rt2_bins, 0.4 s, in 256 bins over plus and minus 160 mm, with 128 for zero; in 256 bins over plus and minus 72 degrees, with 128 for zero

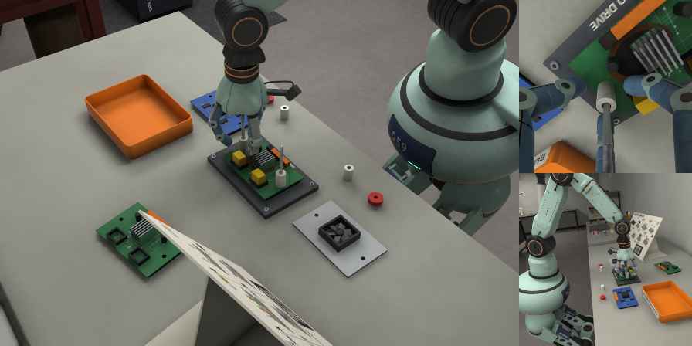R 405 -73 47, 1 0 -100, 89 46 0, 41, tips 0 -29 146, 24 14 146, -25 14 146. Base. Camera 751 629 732, -34 -63 -70, -88 48 0

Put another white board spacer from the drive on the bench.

0 128 128 128 128 128 128 201 128 133 128 123 125 128 132 126 128 128 128 128
